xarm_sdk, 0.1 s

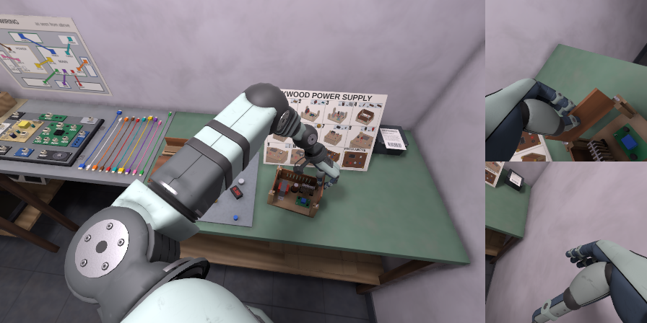R 332 -454 549, 0 0 -100, 100 0 0, 81, tips 13 -10 103, 18 89 104, 3 90 105, -11 90 102. L 584 137 124, -4 -3 -100, -44 90 -1, 0, tips 12 -33 105, 20 -45 106, 6 -46 105, -8 -36 47. Base. Head 43 52. Camera 109 51 765, 45 42 -79, 69 -73 0
right.set_servo_cartesian([332.0, -453.6, 549.3, -179.9, -0.1, 90.0])
right.set_gripper_position(850)
right.move_thumb(12.5, -10.3, 103.3)
right.move_index(17.8, 89.0, 104.3)
right.move_middle(3.3, 89.6, 105.3)
right.move_ring(-10.5, 89.9, 102.2)
left.set_servo_cartesian([583.8, 137.2, 123.8, -179.4, -2.8, -153.7])
left.set_gripper_position(0)
left.move_thumb(12.1, -33.1, 104.7)
left.move_index(19.6, -45.1, 105.9)
left.move_middle(5.5, -45.9, 105.0)
left.move_ring(-8.1, -35.9, 47.2)
base.move(0.0, 0.0, 0.0)
head.move(43.3, 51.9)

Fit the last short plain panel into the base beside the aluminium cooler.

right.set_servo_cartesian([331.8, -453.8, 549.3, -179.9, -0.1, 90.0])
left.set_servo_cartesian([583.7, 136.8, 117.1, -179.4, -2.8, -153.7])
left.move_thumb(13.4, -42.5, 101.4)
left.move_index(18.4, -39.4, 103.9)
left.move_middle(5.2, -41.9, 103.2)
left.move_ring(-8.1, -35.2, 47.9)
base.move(0.0, -0.1, 0.0)
